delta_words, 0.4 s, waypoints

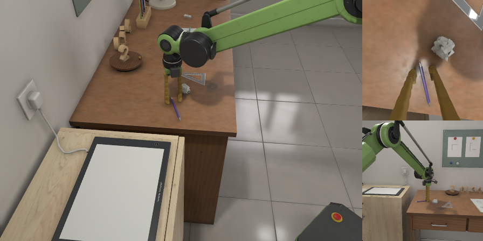R -31 737 876, 0 100 0, 96 0 27, 32. Camera 755, 0 70 72, 100 0 0

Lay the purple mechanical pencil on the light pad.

R right 0 close 24
